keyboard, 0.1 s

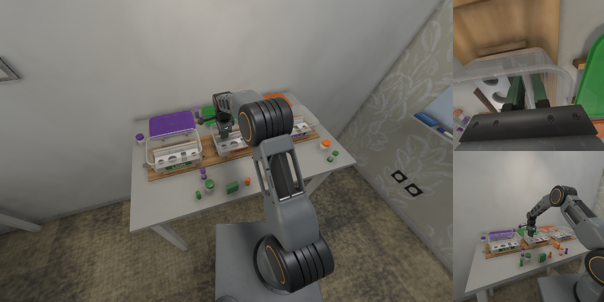R -14 597 568, 0 100 0, -30 0 95, 19. Base. Head -2 52. Camera 642, 0 79 61, 100 0 0

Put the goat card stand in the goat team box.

> a1 x4
